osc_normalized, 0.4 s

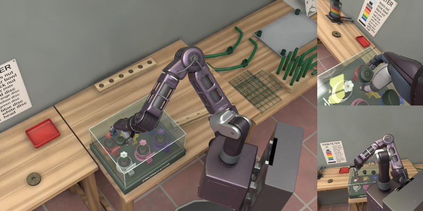R 455 -30 174, 4 12 -99, 95 -32 0, 49, tips 13 8 105, 20 70 106, 5 69 105, -9 35 50, -18 34 45. Base. Camera 83 731 1511, 17 -58 -80, -94 -33 3

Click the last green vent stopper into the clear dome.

[-0.069, -0.013, 0.315, 0.000, 0.000, 0.000, -0.17, 0.000, 0.000, 0.000, 0.000, 0.000, 0.000, 0.006, -0.004, 0.001, 0.001, 0.001, 0.013, 0.003, -0.011, 0.017, 0.000, 0.000, 0.000]
